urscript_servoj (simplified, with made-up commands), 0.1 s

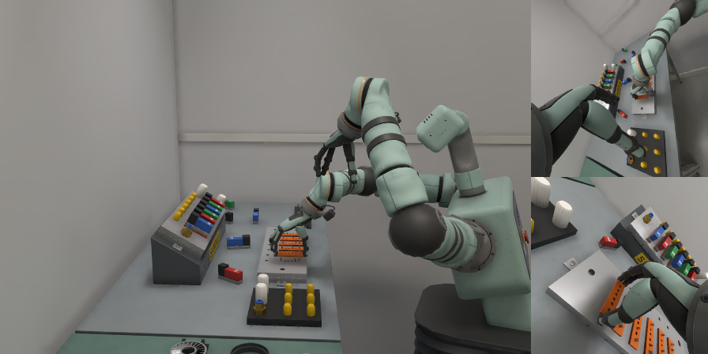R joints 113 14 -65 81 90 -103 102, 529 176 51, 0 0 -100, 94 35 0, 63, tips 13 1 104, 17 77 105, 4 77 105. L joints 126 107 -48 112 164 -120 62, 371 297 298, 0 0 -100, -88 48 0, 81, tips 13 10 103, 18 -89 104, 3 -90 105. Torso joints 122. Base. Camera 52 1368 549, 41 -89 -22, -91 -42 0
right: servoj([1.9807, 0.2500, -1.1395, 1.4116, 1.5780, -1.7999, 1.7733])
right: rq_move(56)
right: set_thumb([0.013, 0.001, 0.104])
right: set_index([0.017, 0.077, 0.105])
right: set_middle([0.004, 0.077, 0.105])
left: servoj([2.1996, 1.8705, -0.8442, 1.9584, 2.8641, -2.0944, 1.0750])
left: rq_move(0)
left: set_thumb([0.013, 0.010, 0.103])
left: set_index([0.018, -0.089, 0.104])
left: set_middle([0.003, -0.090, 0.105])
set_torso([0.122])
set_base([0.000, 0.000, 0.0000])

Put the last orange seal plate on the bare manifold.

right: servoj([1.9960, 0.2334, -1.1544, 1.3916, 1.5847, -1.8209, 1.7706])
right: rq_move(102)
right: set_thumb([0.014, 0.020, 0.104])
right: set_index([0.017, 0.065, 0.105])
right: set_middle([0.004, 0.071, 0.105])
left: servoj([2.1993, 1.8715, -0.8443, 1.9584, 2.8643, -2.0940, 1.0739])
